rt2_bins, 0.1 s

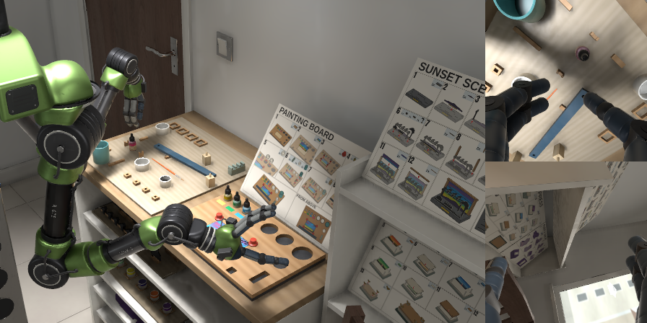R 397 -549 1040, 68 -69 24, -17 17 97, 126, tips 0 -75 146, 12 74 147, -12 74 147. L 536 294 962, -2 -4 -100, 81 59 -4, 37, tips 0 28 145, 12 -26 147, -12 -26 146. Base. Camera -435 -1418 1952, 55 66 -51, 77 -64 1

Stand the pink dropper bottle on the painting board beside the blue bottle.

0 128 128 128 128 128 128 0 128 128 128 128 128 128 128 128 128 129 131 120 128 128 127 181 128 128 128 128 128 128 128 128 128 128 128 128
